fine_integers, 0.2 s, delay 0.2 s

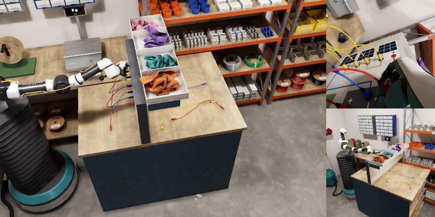R 659 -562 308, 53 -19 -83, 65 71 26, 1, tips 18 36 105, 18 57 107, 7 45 62, -11 44 55, -22 42 50. Base. Camera -464 -1761 1691, 53 42 -73, 60 -80 -3
65947,-56175,30772,10099,23365,540,53,1807,3558,10536,1850,5727,10732,678,4495,6210,-1068,4363,5527,-2221,4166,5043,0,0,0

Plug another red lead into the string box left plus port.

65979,-56305,30768,10060,23393,557,0,2109,5917,8984,2355,3524,8983,675,4561,6135,-1086,4375,5504,-2164,4156,5048,0,-1,-1
